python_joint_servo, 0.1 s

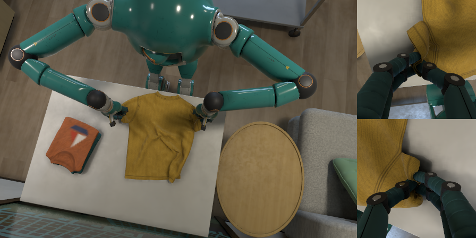R joints 92 74 -77 129 -95 69 -40, 388 -161 27, -1 17 -99, 43 -89 -16, 0, tips 0 -8 146, 12 3 147, -12 5 147. L joints 92 86 -70 141 -91 76 -20, 348 210 79, 3 -8 -100, -12 -99 8, 0, tips 0 6 145, 12 -2 147, -12 -4 147. Torso joints 405. Base. Camera 605 156 1179, -20 -4 -98, -17 99 -1
right.servo_j([1.605, 1.298, -1.339, 2.254, -1.658, 1.203, -0.691])
right.gripper.move(0.000)
right.move_thumb(0.000, -0.008, 0.146)
right.move_index(0.012, 0.003, 0.147)
right.move_middle(-0.012, 0.005, 0.147)
left.servo_j([1.614, 1.506, -1.214, 2.462, -1.580, 1.324, -0.343])
left.gripper.move(0.000)
left.move_thumb(0.000, 0.006, 0.145)
left.move_index(0.012, -0.002, 0.147)
left.move_middle(-0.012, -0.004, 0.147)
torso.move(0.405)
base.move(0.000, 0.000, 0.000)

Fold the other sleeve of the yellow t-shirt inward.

right.servo_j([1.584, 1.315, -1.333, 2.248, -1.647, 1.166, -0.721])
right.move_thumb(0.000, 0.023, 0.125)
right.move_index(0.012, -0.023, 0.132)
right.move_middle(-0.012, -0.020, 0.132)
left.servo_j([1.686, 1.381, -1.222, 2.457, -1.587, 1.430, -0.160])
left.move_thumb(0.000, -0.026, 0.124)
left.move_index(0.012, 0.024, 0.131)
left.move_middle(-0.012, 0.021, 0.132)
torso.move(0.406)
